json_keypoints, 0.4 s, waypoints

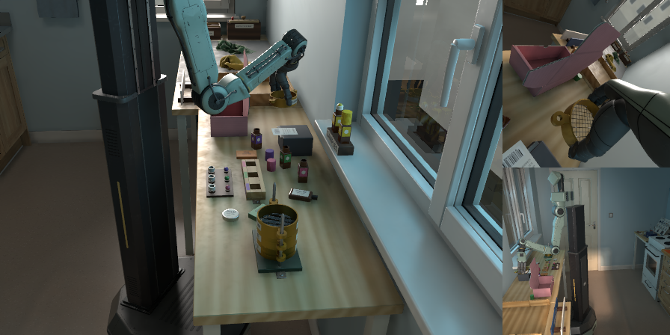R 265 407 166, 15 9 -98, -69 73 -4, 96, tips 20 1 149, 27 116 150, 5 117 150, -16 111 145. Base. Camera 781 -1181 770, -33 81 -48, 92 38 2
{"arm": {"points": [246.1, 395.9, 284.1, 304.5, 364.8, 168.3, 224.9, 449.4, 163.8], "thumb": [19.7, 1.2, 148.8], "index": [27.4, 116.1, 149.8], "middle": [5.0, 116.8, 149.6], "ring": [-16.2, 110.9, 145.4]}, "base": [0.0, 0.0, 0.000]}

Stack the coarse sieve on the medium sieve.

{"arm": {"points": [294.1, 269.9, 302.1, 326.8, 225.6, 184.0, 292.1, 321.0, 182.2], "thumb": [20.1, 17.5, 149.6], "index": [26.7, 106.2, 151.1], "middle": [5.3, 110.8, 149.8], "ring": [-16.3, 110.7, 145.4]}}
